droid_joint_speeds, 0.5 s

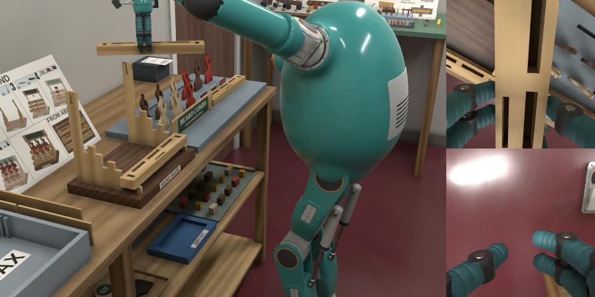R joints -3 59 -74 90 7 -31 -15, 13 -390 490, 1 -2 -100, 0 100 -2, 21, tips 0 -20 146, 12 18 146, -12 18 146. L joints 128 91 -102 93 -64 100 -26, 409 397 1187, 1 0 -100, 61 -79 1, 36, tips 0 27 145, 12 -26 147, -12 -26 146. Torso joints 488. Base. Camera -600 1567 1586, 49 -76 -43, -84 -54 -1

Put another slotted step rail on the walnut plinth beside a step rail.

[0.00, 0.00, 0.00, 0.00, 0.00, 0.00, 0.00, 0.83, 0.000, 0.000, 0.000, 0.000, 0.000, 0.000, 0.000, 0.000, 0.000, -0.01, 0.30, -0.02, 0.05, -0.13, 0.07, 0.50, 0.83, 0.000, 0.000, 0.000, 0.000, 0.000, 0.000, 0.000, 0.000, 0.000, -0.001, 0.000, 0.000, 0.000]
